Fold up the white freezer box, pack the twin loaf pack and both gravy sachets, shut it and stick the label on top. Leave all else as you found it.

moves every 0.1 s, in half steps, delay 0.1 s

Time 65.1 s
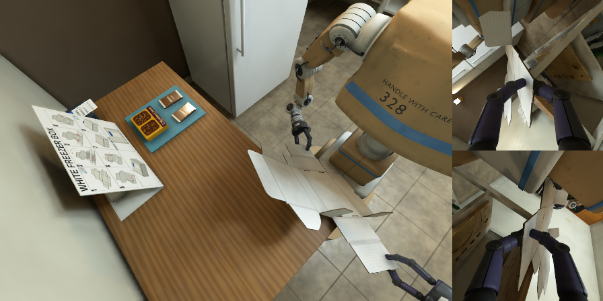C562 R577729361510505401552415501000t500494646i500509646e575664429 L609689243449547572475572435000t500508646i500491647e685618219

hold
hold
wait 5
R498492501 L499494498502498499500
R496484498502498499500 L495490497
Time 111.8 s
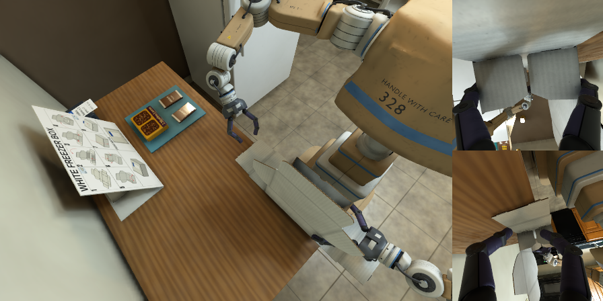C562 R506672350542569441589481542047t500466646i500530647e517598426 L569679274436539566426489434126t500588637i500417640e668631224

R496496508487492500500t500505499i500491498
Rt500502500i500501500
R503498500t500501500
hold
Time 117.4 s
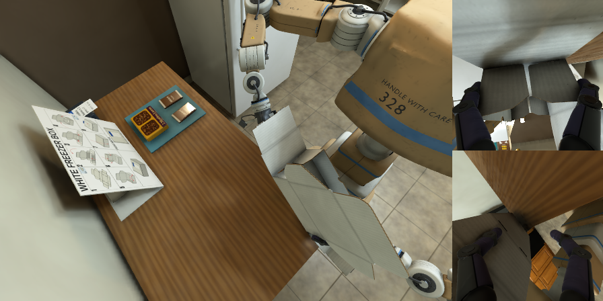C562 R529661324528564428518570569084t500447646i500548647e519604429 L569679273435538566426489434126t500589637i500417640e668631224

R506510451482482541500t500502500
R502518452482482541500t500502500
R499522452480484539500t500502500
R498526453480482539500
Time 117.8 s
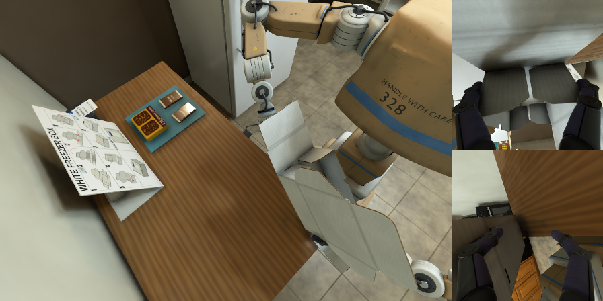C562 R530663314520561423488579559082t500449646i500548647e515605422 L569679273436538566426489434126t500589637i500417640e668631224

R498530453482484538500t500501500
R499534457486490540500
R502534465490502539500i500499500
R505528478498516538500t500504500i500492500 Lt500495503i500507504
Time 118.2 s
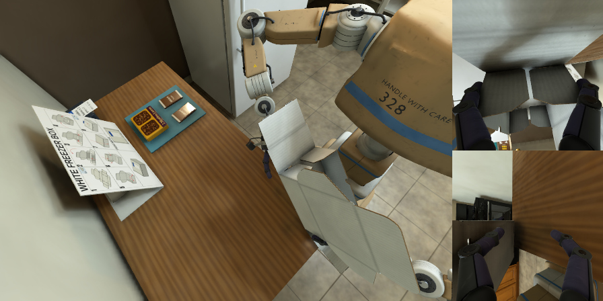C562 R529670304513555418460579547081t500451646i500548647e513611414 L569679273436538566426489434126t500589637i500417640e668631224

R505518488502526537500t500511500i500483499
R508510494502530537500t500519498i500471496e497530458
R506510495505530537500t500521497i500471494e501542450 Lt500495503i500508504
R506512498511526535500t500494500i500510501 Lt500494503i500509504
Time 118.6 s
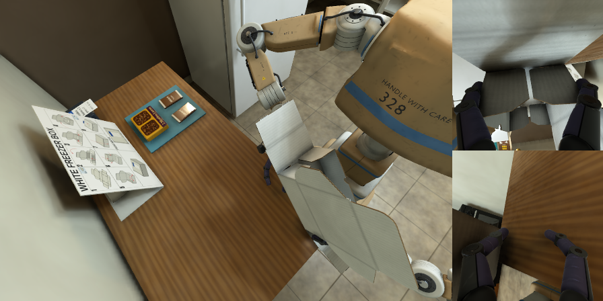C562 R528675300488555417447567552054t500462646i500533646e513617408 L569679273435538566426489434126t500588637i500417641e668631224

R506514498517518530500t500490502i500516503
R506514498523506522500t500486502i500518503
R506514498527500517500t500497501i500502501
R501514502530498517500t500503500
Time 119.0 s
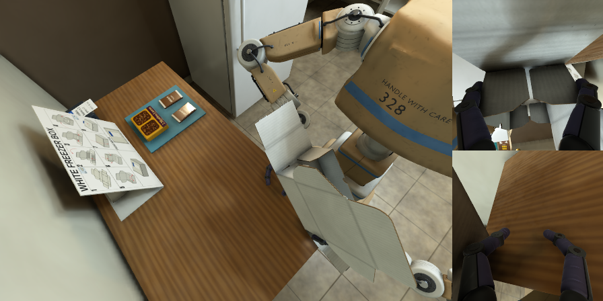C562 R529678299467558426442549565061t500459646i500537647e513623397 L569679273435538566426489434126t500588638i500418641e668631224

R498514504531500519500i500495500
R494512505531500519500t500505500i500495500
R493510504531502519500t500506500i500495500e527480369
R495510504531502519500i500495500e533444364
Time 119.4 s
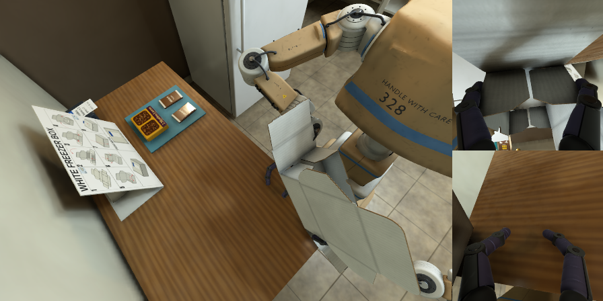C562 R529681300460567437435528571054t500462646i500534647e513619378 L569679273436538566426489434126t500587638i500418641e668631224

R493506504526504520500t500511500i500494500e538418370
R489502506521504516500t500506500i500494500e535432410 Lt500491506i500508504
R490500510513504510500t500506500i500495500e523462453 Lt500498502i500494498
Rt500504499i500494499
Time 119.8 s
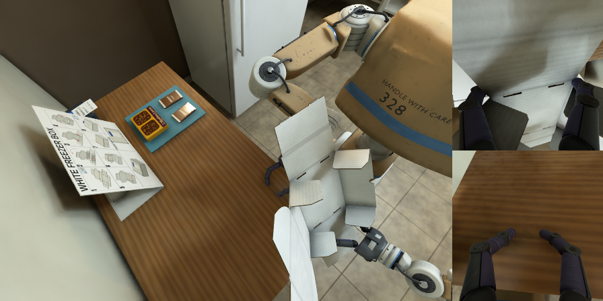C562 R528683300452571448433508574038t500472647i500527647e520608356 L569679273435538566426488434126t500581641i500426645e668631224

R498498507t500502500i500498500 L500498503500500500500
Rt500501500
Ri500501500
hold
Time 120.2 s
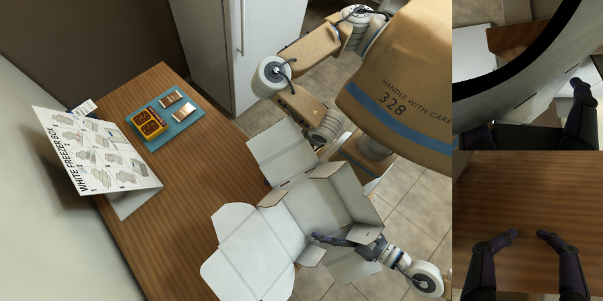C562 R527683301450572451434505575031t500475646i500523647e521606354 L569679273435538566426489434126t500581642i500419643e668631224

hold
hold
hold
hold
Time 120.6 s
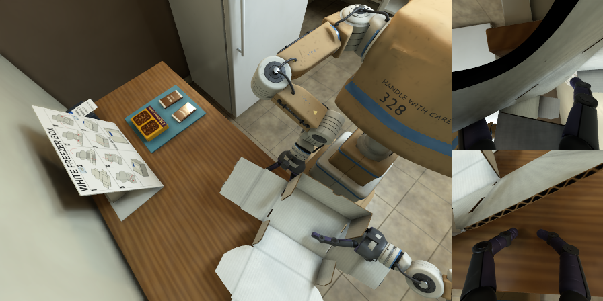C562 R527683301450572451434505575032t500475646i500524647e521606354 L569679273435538566426489434126t500581642i500419642e668631224

hold
hold
hold
hold
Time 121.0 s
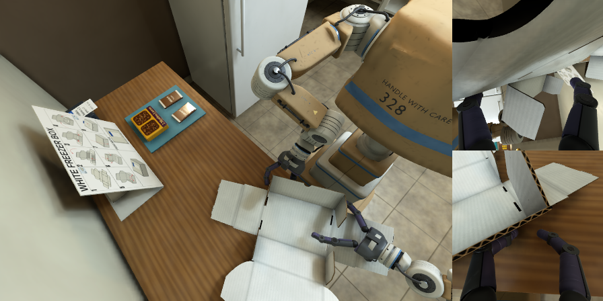C562 R527683301450572451434505575032t500475646i500524647e521606354 L569679273435538566426489434126t500581642i500419642e668631224

R497494515e494488508
R490492532e487474516
R483488545e485464525
R477486550t500494500i500506500e478464539
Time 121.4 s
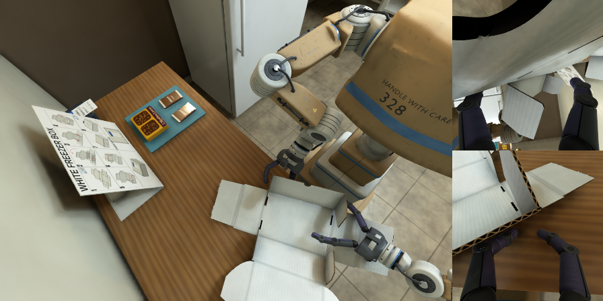C562 R526683304450572451434505575032t500475646i500524647e521603355 L569679273435538566426489434126t500581642i500419642e668631224

R466480546t500483500i500518500e468468565
R456474541t500473500i500528500e462476593
R443466534e459480617
R438458528e471482625
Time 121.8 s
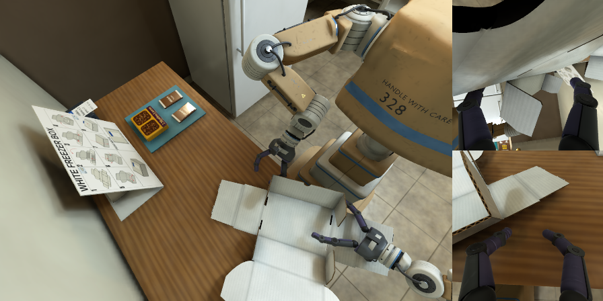C562 R519679312450572451434505575063t500459647i500539647e515597367 L569679273435538566426489434126t500581642i500419642e668631224

R441448517502496499500e482474610
R451434504502492499500e494464588
R469424487506486498500
R485410469509484495500
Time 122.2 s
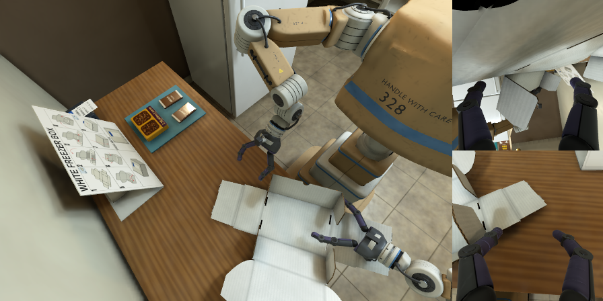C562 R506670316451572451432505573088t500447646i500552647e510591388 L569679274436538566426489434126t500581642i500419642e668631224

R497408458512482495500
R506408451512480495500
R528428446513478494500
R550450441513476494500
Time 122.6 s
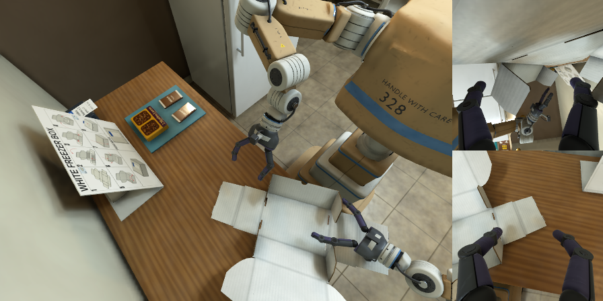C562 R505652308460577450424502564088t500447646i500553647e513580389 L569679273435538566426489434126t500581642i500419642e668631224

R573474438513476494500
R586492437512476493500e527478419
R593500437512476493500e533480414
R590504439513478494500
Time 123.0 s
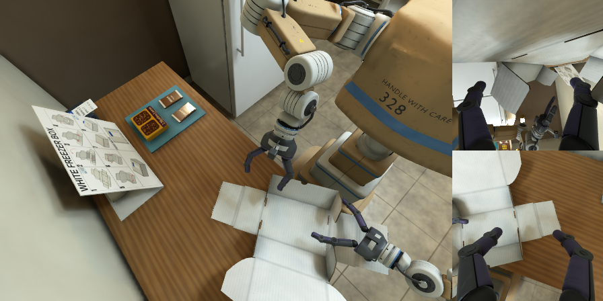C562 R518646296472583452414500551089t500447646i500553647e517573376 L569679273435538566426489434126t500581642i500419642e668631224

R581518438512478495500
R566534441509480495500
R536552450506486495500
R514568460503492497500 L501494502
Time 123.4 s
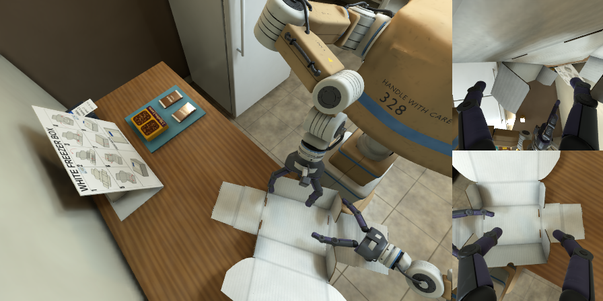C562 R535651283482588456407499537089t500447646i500553647e524573359 L569679273435538566426489434126t500581642i500419642e668631224

R499576464502494499500 L506486501
R495576468502494499500 L511474501
R494574471 L517462502
R495570475500496500500 L520456499
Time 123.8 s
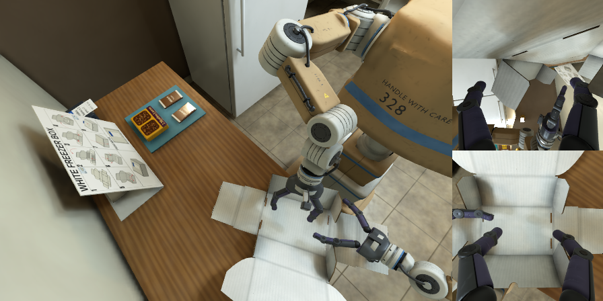C562 R536665274485590458405500532089t500447646i500553647e526583350 L570677273435538566426489434126t500581642i500419642e670630223

R493558482 L523450494
R494548489 L528446487
R496536495 L535444479
R497530497 L538444471
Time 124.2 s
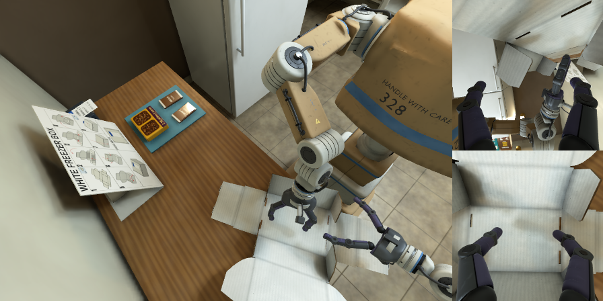C562 R535678270486590459405500530089t500447646i500553647e528592345 L575667271435538566426488434126t500581642i500419642e676625221

R497520500 L537448457
R497514503 L530458445
R500512503 L518474434
R500514503 L507488432
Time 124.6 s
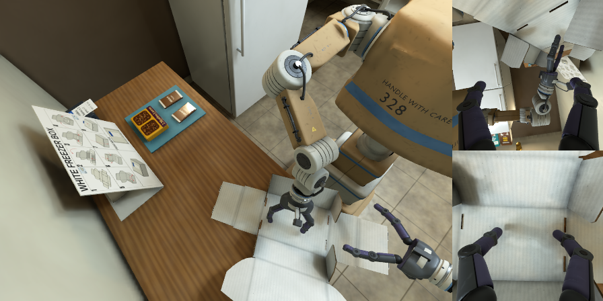C562 R535683269486590458405500530089t500447646i500553647e528595344 L582658262435538566426488434126t500581642i500419642e684618219

R501514504 L504494442
R501514504 L503496459
R501512504 L502498480
R500512503
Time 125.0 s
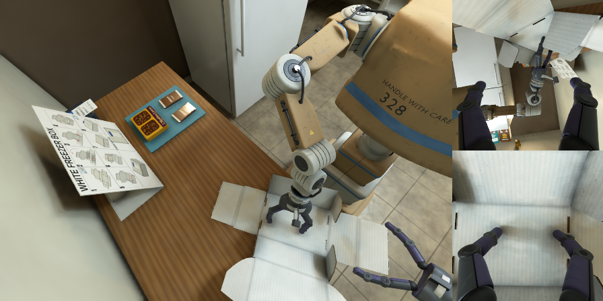C562 R535687269486590458405500531089t500447646i500553646e529598344 L584656250435538566426489434126t500581642i500419642e685616219

Rt500499500
hold
Rt500499500 L498498501
hold
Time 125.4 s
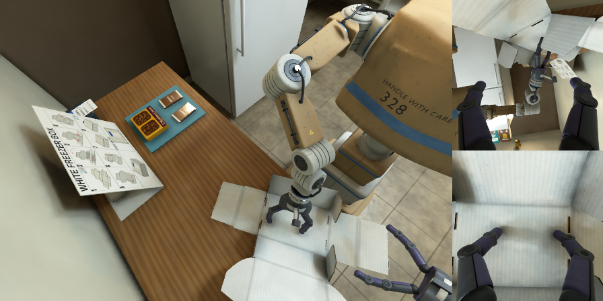C562 R535687269486589458405500531089t500447646i500553646e529598344 L584656249435538566426488434126t500581642i500419642e684615219

Rt500499500
Ri500500501
Rt500499500 L498496504
hold
L498496504
Ri500500502
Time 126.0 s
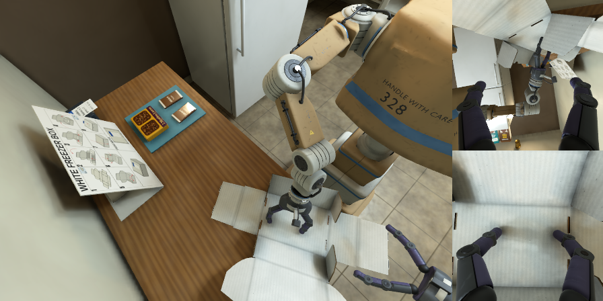C562 R535687269486590458405500531089t500447646i500553646e529598344 L583656249435538566426488434126t500581642i500419642e684616219

hold
hold
R500508503t500499501
R500504503
R501504504500500497500
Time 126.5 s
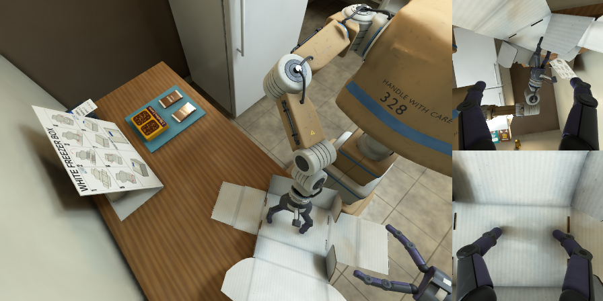C562 R535687269485590458405499531089t500447646i500552647e529598344 L583656250435538566426489434126t500581642i500419642e684616219

R502504506500502497500
R503504510499504498500t500501500
R504504515499506498500t500505500i500494500
R507504518500508497500t500510500i500487500
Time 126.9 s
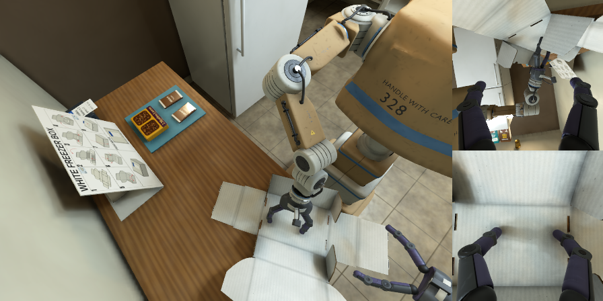C562 R535687269485589458405499532090t500446647i500553648e529598344 L583656249435538566426489434126t500581642i500419642e684616219

R509504521502510499500t500515500i500479499
R512504524502514499500t500510500i500484500
R512506527502516499500t500503500i500494500
R511506530502516499500t500497500i500504500
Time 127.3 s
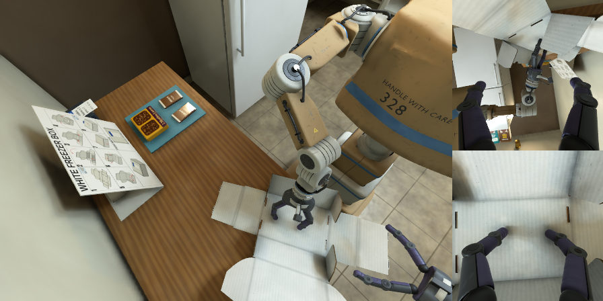C562 R537686272482589459408500540063t500458646i500537647e528598344 L583656249435538566426489434126t500581642i500419642e684615219

R512504534502518499500t500494500i500508500
R515504537502522499500t500494500i500509500
R516504536502522499500t500495500i500509501
R518504537502522499500
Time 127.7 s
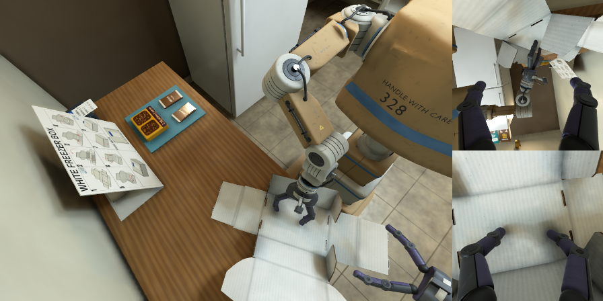C562 R539687278477589462414500552074t500452646i500543646e528598344 L583656249435538566426489434126t500581642i500419642e684615219

R518504537502522499500t500497500i500506501
R516504536500522497500i500506500
R517504533500522497500t500497499i500508499
R515504531500520497500i500508499
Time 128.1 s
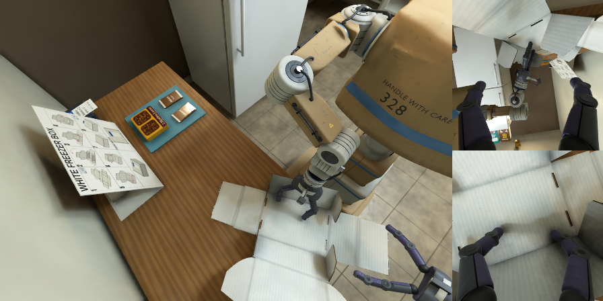C562 R542687284471589465423500563083t500449646i500548647e530598343 L583656249435538566426489434126t500581642i500419642e684615219

R514504527502518499500t500498500i500507500
R512502524500516497500i500505500e510496490
R511502522500514497500e510490490
R508502519502510499500e512488490
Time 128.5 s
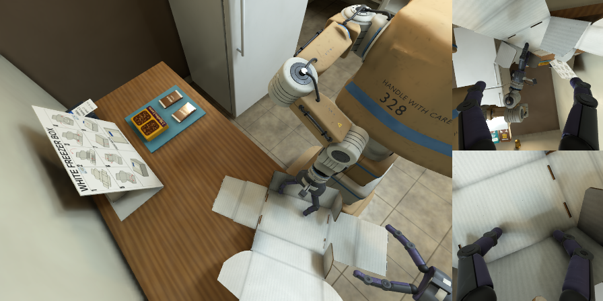C562 R544687289468590469430500572090t500447646i500553646e532598341 L583656249435538566426489434126t500581642i500419642e684616219

R507504515500508500500e512492490
R505506512500506500500
R505510512502504499500i500502500
hold
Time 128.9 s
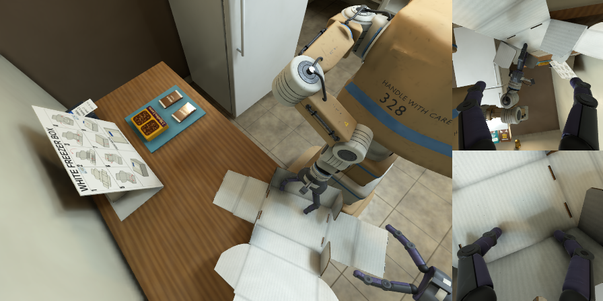C562 R545687290466589470434500575091t500446646i500554646e534595339 L583656249435538566426489434126t500581642i500419642e684616219

hold
Rt500501500i500502501
R504510507502502499500
Ri500501501
hold
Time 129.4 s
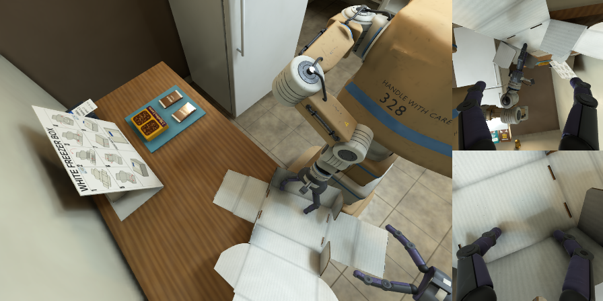C562 R545687291466589471434500575091t500446646i500554647e534595339 L583656249435538566426489434126t500581642i500419642e684616219

Rt500502500
R502504506
R502500506
R503496503
R501494502i500499500
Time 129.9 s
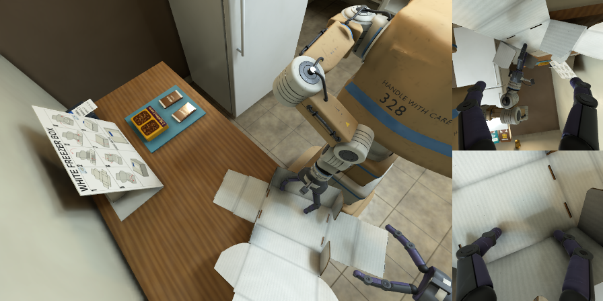C562 R545687291466590471434499575091t500446646i500554647e534595339 L583656249435538566426489434126t500581642i500419642e684616219

R503492503
R504492505t500499500e503488500
R506494508e507482496
R512496511e511482494
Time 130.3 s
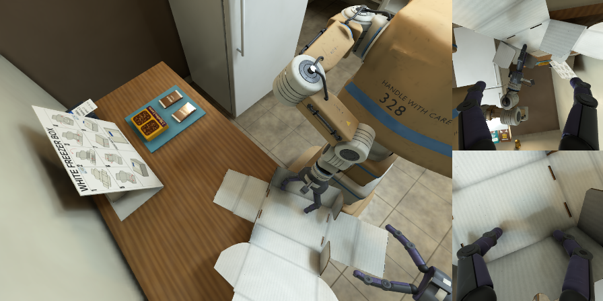C562 R546686291467590471434500575089t500448646i500553647e535594338 L583656249435538566426489434126t500581642i500419642e684616219

R517498517
R523498522
R525498524e514488491
R526498525e517484489
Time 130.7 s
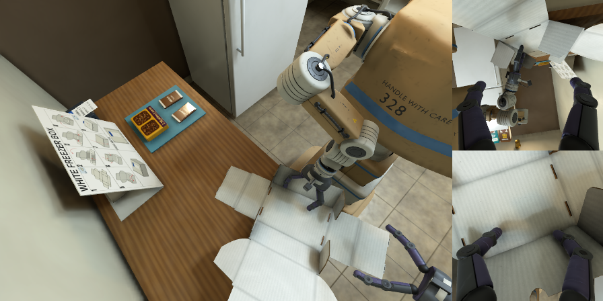C562 R549686293467590471434500575089t500447646i500553647e537591337 L583656249435538566426489434126t500581642i500419642e684616219

R526500525e517488489
R526498525i500500499e517492489
R526500525
R526498525
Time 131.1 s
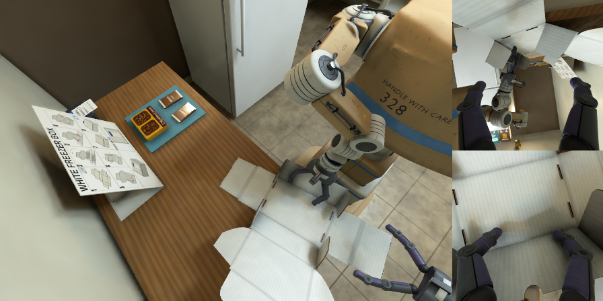C562 R554686298467590471434500575089t500447646i500553647e541589335 L583656250435538566426489434126t500581642i500419642e684616219

R529500526
R529498526i500501500e523492487
R527498524e531480485
R525498524e530484486
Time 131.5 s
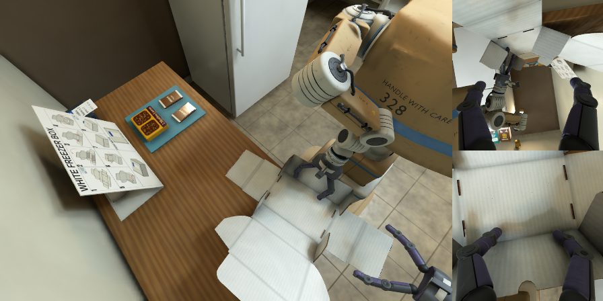C562 R559686303467590471434500575089t500447646i500552646e545588332 L583656249435538566426489434126t500581642i500419642e684616219

R521498522
R515498516i500501501
R508498509
hold
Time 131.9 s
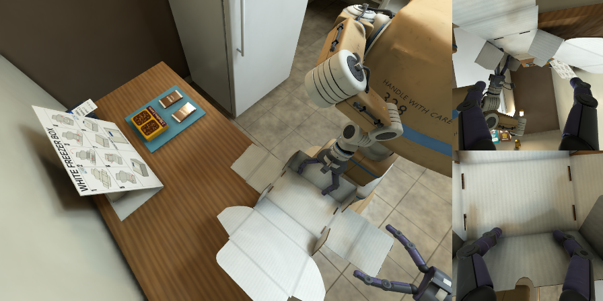C562 R563686306467590471434500575089t500447646i500553646e550586330 L583656249435538566426489434126t500581642i500419642e684615219

R501498504
hold
R500498503 L500498503
R492498494 L497504505499498496500
R482498484 L494514508498496491500
R471498474 L488528510496494483500
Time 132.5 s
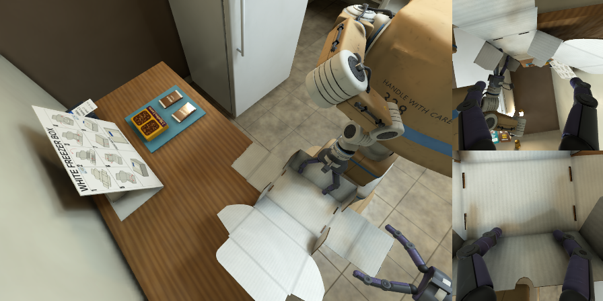C562 R563686306467590472434499575090t500447646i500553647e550586330 L583657250435539566426489434126t500581642i500419642e684616219

R466498468 L482542512495492475500t500501500
R464498465 L476552515493490469500
R464498465 L474558516493488467500
R464496465 L474558516493488467500
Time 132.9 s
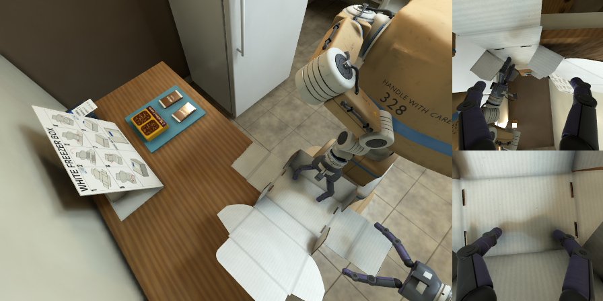C562 R557686299467590472435499576090t500447646i500553647e545586332 L579665251439550562428499430126t500582642i500419642e677616219

R466496465 L476554515493488469500t500502498i500497498
R470498470 L478546518492490478500
R475500476 L480542519493492488500t500504497i500495497
R483502483 L479538522492494496500i500497498
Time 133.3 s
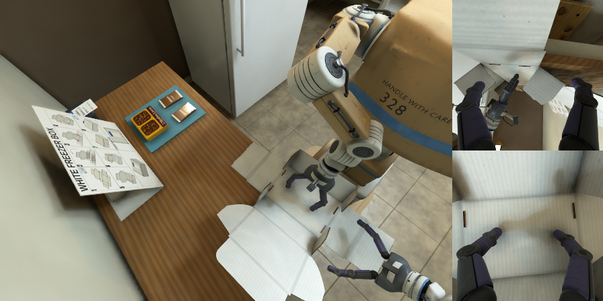C562 R550686292467590472435499576090t500447646i500553647e541587335 L574677254446564555435510425126t500583641i500417641e667618220

R491506492 L481530524491496502500t500503498i500497498e481514508
R497508500 L487520519493496504500e488510505
R500512503i500499500 L490512513e491508505
L495506507498498501500
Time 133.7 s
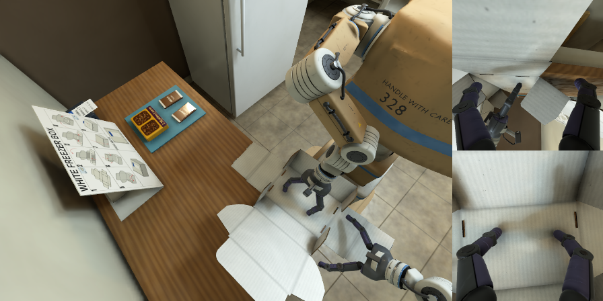C562 R548687289466590472435499576090t500447646i500554647e541588335 L571684257445567550438507422126t500587638i500414639e663621221

hold
Rt500500501
Ri500498501
hold
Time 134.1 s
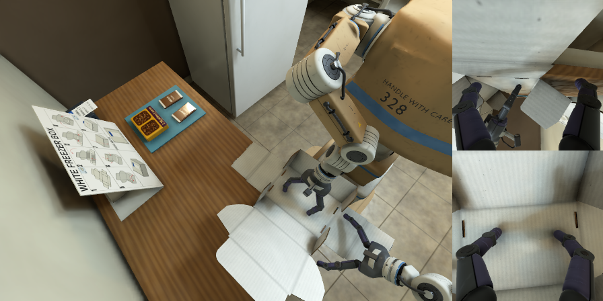C562 R547687289466590471434499576091t500447646i500554646e541588335 L570686258444567549438506422126t500587638i500413639e662622222

L497498505500504503500
Ri500497501 L492500509500510503500t500502499i500498499
L485500520501516504500
L479500525502522509500t500504497i500496497
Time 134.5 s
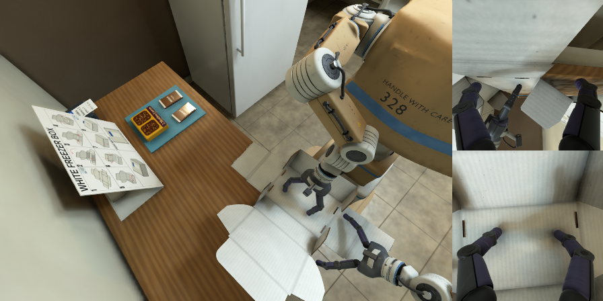C562 R548687289466590471434500575090t500447646i500554646e541588335 L569686259445566551436505424126t500588638i500413639e661622222

L483500527503520510500
L488498526503516513500t500504496i500495496
Ri500496501 L497494525503508513500t500504497i500495497
L506490523501502517500t500505496i500494497
